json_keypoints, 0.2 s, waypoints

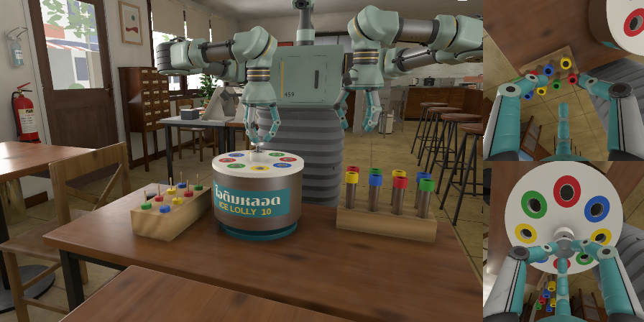R 441 -81 971, 0 0 -100, -99 17 0, 24, tips 0 -18 145, 19 10 146, -19 8 145. L 399 181 1009, 0 0 -100, 2 -100 0, 56, tips 0 36 146, 31 -18 147, -31 -18 146. Base. Camera 1276 108 1129, -93 -26 -25, -27 96 -1
{"right": {"points": [440.7, -81.3, 1090.9, 462.4, -85.1, 970.8, 418.9, -77.6, 970.9], "thumb": [0.0, -17.9, 144.6], "index": [19.1, 10.0, 145.6], "middle": [-18.9, 8.5, 144.8]}, "left": {"points": [399.0, 181.0, 1129.1, 399.7, 143.0, 1009.1, 398.2, 218.9, 1009.1], "thumb": [0.0, 36.1, 146.4], "index": [31.2, -17.9, 146.7], "middle": [-31.0, -18.0, 146.3]}, "base": [0.0, 0.0, 0.000]}

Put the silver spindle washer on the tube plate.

{"right": {"points": [441.8, -81.7, 1085.2, 455.9, -84.3, 965.2, 427.5, -79.4, 965.2], "thumb": [0.0, -9.7, 140.6], "index": [3.9, 2.1, 138.1], "middle": [-4.0, 2.6, 137.8]}, "left": {"points": [399.2, 180.8, 1129.0, 399.9, 142.7, 1009.0, 398.3, 219.0, 1009.1], "thumb": [0.0, 36.4, 146.2], "index": [31.4, -18.1, 146.7], "middle": [-30.8, -18.2, 146.4]}, "base": [-0.1, -0.1, 0.000]}
